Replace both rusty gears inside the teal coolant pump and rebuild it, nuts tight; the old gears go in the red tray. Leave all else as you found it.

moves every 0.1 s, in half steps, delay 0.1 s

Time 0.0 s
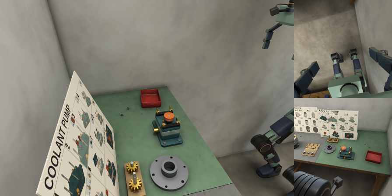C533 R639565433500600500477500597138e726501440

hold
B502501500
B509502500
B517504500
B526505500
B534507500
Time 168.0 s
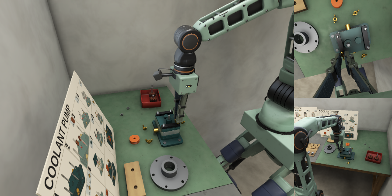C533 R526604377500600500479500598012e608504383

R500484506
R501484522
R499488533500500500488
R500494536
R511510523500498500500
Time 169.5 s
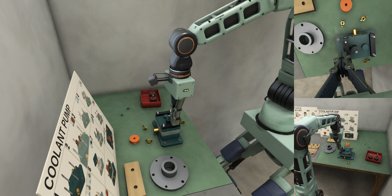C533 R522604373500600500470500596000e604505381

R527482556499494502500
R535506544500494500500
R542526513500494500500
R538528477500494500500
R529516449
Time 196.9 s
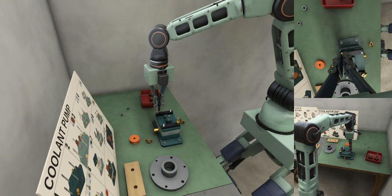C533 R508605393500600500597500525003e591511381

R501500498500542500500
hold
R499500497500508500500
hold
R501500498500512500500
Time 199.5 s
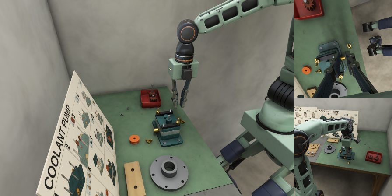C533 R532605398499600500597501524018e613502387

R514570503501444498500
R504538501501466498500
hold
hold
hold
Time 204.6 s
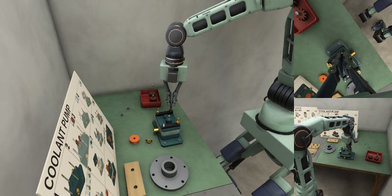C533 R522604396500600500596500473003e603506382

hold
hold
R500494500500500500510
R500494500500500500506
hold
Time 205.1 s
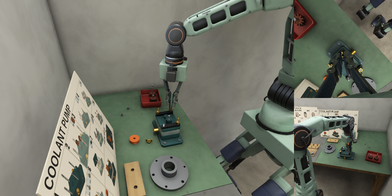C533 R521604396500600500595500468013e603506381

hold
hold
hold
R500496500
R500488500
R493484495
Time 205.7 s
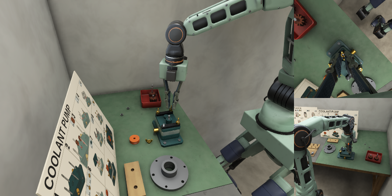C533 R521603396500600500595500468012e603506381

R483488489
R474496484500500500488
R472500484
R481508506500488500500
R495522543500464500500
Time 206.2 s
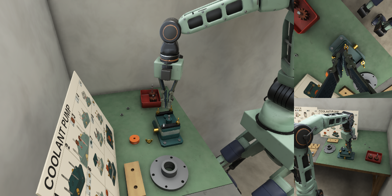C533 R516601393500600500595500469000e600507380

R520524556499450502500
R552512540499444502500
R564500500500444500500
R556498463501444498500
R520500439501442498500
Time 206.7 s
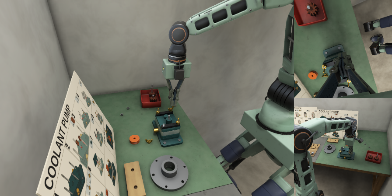C533 R526605401499600500599501516000e605505385

R481502434501442498500
R448502460500444500500
R434502495498444499500
R449500537500446500500
R477500564499446502500
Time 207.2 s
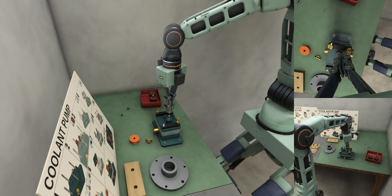C533 R517605392501600500576499565000e601506382

R518500562499444502500
R553500542500444500500
R563498503500444500500
R554500462500442500500
R522500440502442501500
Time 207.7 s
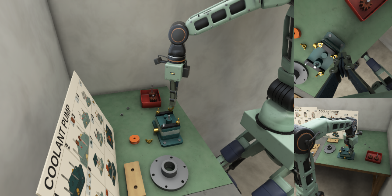C533 R526605400499600499532501595000e605504388

R481500436503444499500
R449500458501444498500
R434502500498444499500
R447502536498444499500
R480502563500444500500
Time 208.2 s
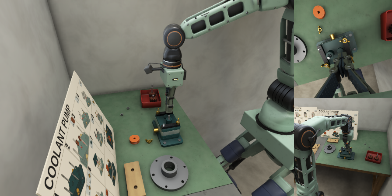C533 R517605392500600500479500598000e601506386

R518500564501444503500
R553498540499444502500
R565498502500444500500
R552500461502444501500
R522502438503444499500
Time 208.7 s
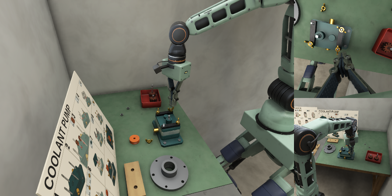C533 R526605401500600499433500574000e606504390

R481500436501444498500
R449502458499444497500
R434502500500444500500
R446500538499444502500
R480500563500444500500
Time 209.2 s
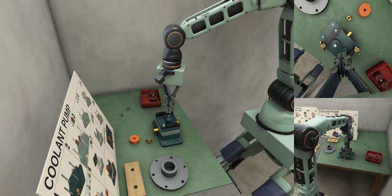C533 R517605392500600500404500529000e601506388

R518500562499444502500
R553500542499444502500
R565500502500444500500
R556498463501444498500
R519492441503444499500
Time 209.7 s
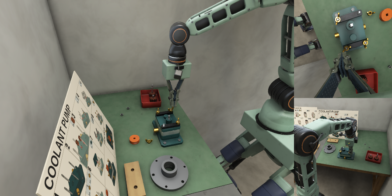C533 R526605401499600500403499477000e606504392

R481478440500442500500
R463478474500458500522
R472492518498480499500
R488502534498496499500
R496502522
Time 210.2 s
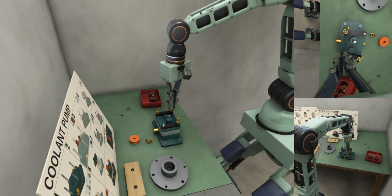C533 R522602394500600500418500443004e605504391

hold
hold
R500500500
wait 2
R500512500500482500500
R500522500500468500478
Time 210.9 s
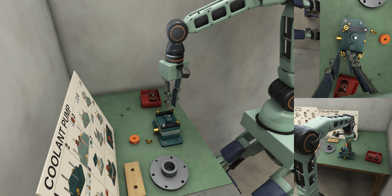C533 R522602396500600500417500444022e605505392

R500518500500476500500
hold
hold
hold
hold
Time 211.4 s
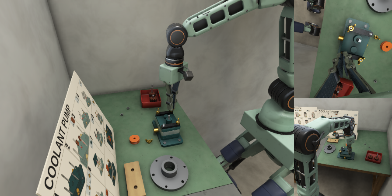C533 R522605396500600500427500431003e604505392

R498498499500508500500
R498500499500548500500
R498500499500590500500
R500500500500610500500
R500500500500614500500
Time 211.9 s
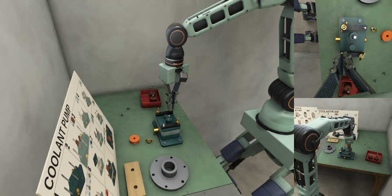C533 R522605396500600500413500451003e604505392

R500500500500614500500
R500500500500616500500
R500500500500616500500
R500500500500614500500
R500500500498612499500
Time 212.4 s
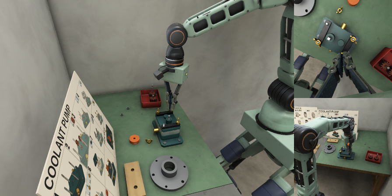C533 R522605396500600500422500563002e604505389

R500500500498614499500
R500500500500616500500
R500500500500616500500
R500500500500614500500
R501500498500610500500
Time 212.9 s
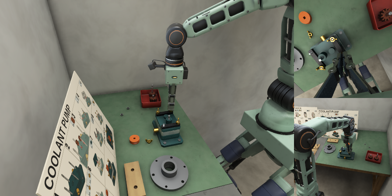C533 R521605396500600500518500598002e603505387

R501500498500592500500
R501500498499576502500
R501500498499566502500e500500487
R501500498500564500500
R501500498500566500500
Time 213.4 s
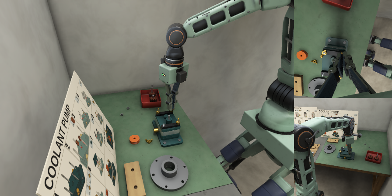C533 R522605396500600500584500554003e603505385

R501500498500566500500
R501500498500566500500
R501500498500564500500
R501500498500540500500
R501500498500518500500
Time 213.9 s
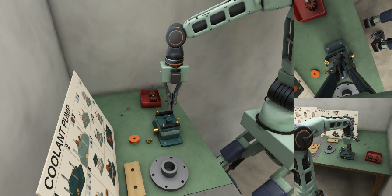C533 R522605396500600500600500500003e603505383

hold
hold
R501500498500532500500
R501500498500554500500
R499500497500542500500
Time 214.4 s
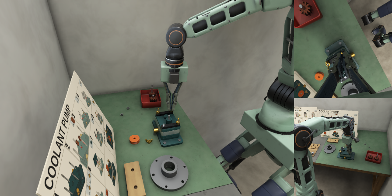C533 R522605396500600500599500487003e603505382

R498500499500520500500
hold
hold
R500500500500506500512
hold
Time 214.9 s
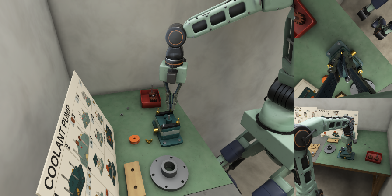C533 R522605396500600500596500471004e603506382

R500500500
hold
hold
hold
R500488500
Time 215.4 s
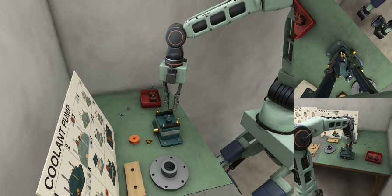C533 R522605396500600500595500469018e603506382

R497476497500494500500
R480468478500462500500
R461468456500424500500
R441482439500408500500
R430498428500406500500
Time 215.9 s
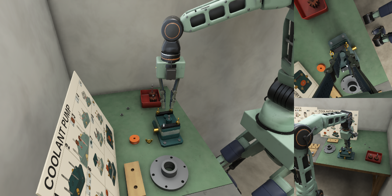C533 R516598390500600500600500507018e601506381

R431520426500406500500
R438538431500406500500
R453562447499406502500
R466580464497406501500
R483578483497406501500
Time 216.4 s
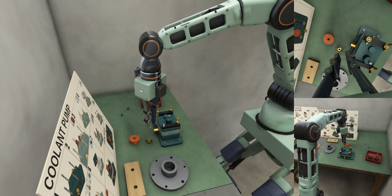C533 R500606373500600501565499576018e585515376

R492560493499412502500
R499532497499444502500
hold
hold
hold
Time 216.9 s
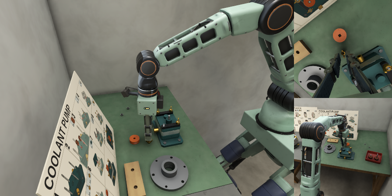C533 R498619371500600500510500600018e579519378

R502510501
R502520501
R500522500
R500518500
R500510500
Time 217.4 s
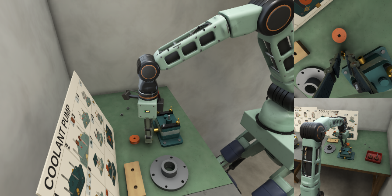C533 R498623371500600500510500600018e579519378

hold
hold
R500500500500500500482
hold
hold
hold
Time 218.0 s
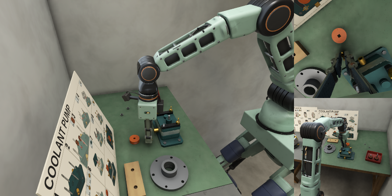C533 R498624371500600500510500599006e578519378

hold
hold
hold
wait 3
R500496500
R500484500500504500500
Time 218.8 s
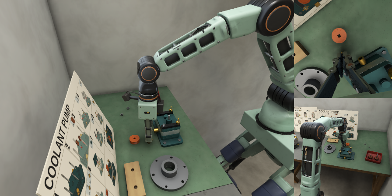C533 R498624371500600500510500599003e578519378

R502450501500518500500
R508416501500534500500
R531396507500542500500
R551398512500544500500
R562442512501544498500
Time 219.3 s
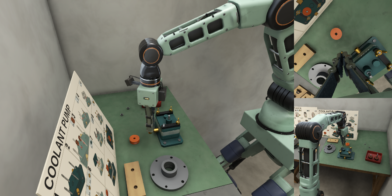C533 R501608372499600500531500595004e586514378

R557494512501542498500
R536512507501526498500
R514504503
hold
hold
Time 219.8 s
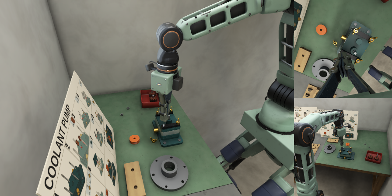C533 R512601374499600500557500582000e597508380

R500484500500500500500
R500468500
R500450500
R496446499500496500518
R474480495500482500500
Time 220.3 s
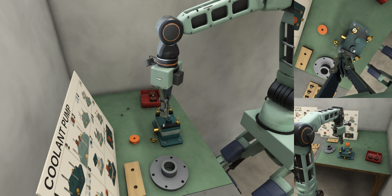C533 R512595374499600500557500582000e598508380

R450524491501464498500
R453568489501456498500
R472588494500456500500
R489592496499456502500
R494588500499458502500
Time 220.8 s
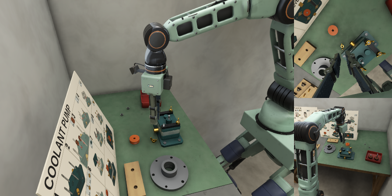C533 R503603372500600500529500596018e588513378

R498572499500474500500
R500550500
R502526501
hold
R500498500499500502500
